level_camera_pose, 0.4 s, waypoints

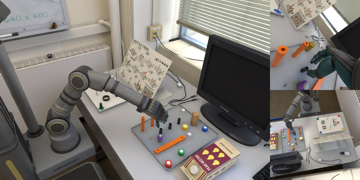R 123 725 692, -1 100 0, 63 0 78, 28, tips 12 19 105, 20 60 105, 5 60 105. Base. Camera 1541, -1 60 80, 100 1 0
R531681423499600500563500578028t500500500i500500500m500500500 B500500500

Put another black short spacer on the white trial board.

R531690423500600500564500577029
